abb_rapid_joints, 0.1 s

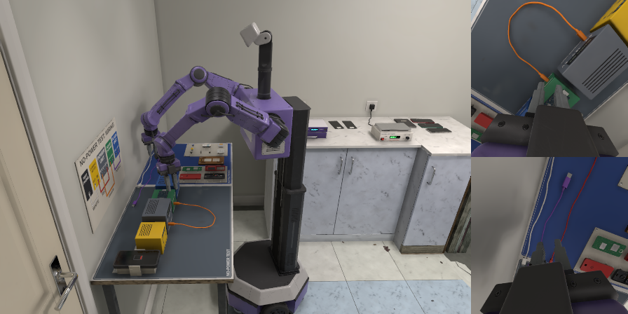R joints 120 11 27 75 -29 -67 123, 605 -202 132, 6 -17 -98, -94 -34 0, 22. L joints 130 10 26 94 -26 -64 170, 511 171 132, -6 16 -99, 94 34 0, 22. Torso joints 813. Base. Camera 475 1476 944, -17 -87 -46, -98 19 0
T_ROB_R: MoveAbsJ [120.3,10.9,27.1,75.2,-29.4,-67.0,122.9], vmax, fine, tool0;
T_ROB_R: g_MoveTo 21.8;
T_ROB_L: MoveAbsJ [129.6,9.7,26.2,94.3,-26.0,-64.4,169.7], vmax, fine, tool0;
T_ROB_L: g_MoveTo 21.8;
Set_torso [812.8];
Set_base [0.0,0.0,0.0];

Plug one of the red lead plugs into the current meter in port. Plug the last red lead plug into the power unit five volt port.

T_ROB_R: MoveAbsJ [120.5,11.2,27.0,75.8,-29.5,-66.7,122.9], vmax, fine, tool0;
T_ROB_L: MoveAbsJ [129.7,9.6,26.2,94.4,-26.0,-64.4,169.9], vmax, fine, tool0;
Set_base [11.9,-0.6,-6.7];
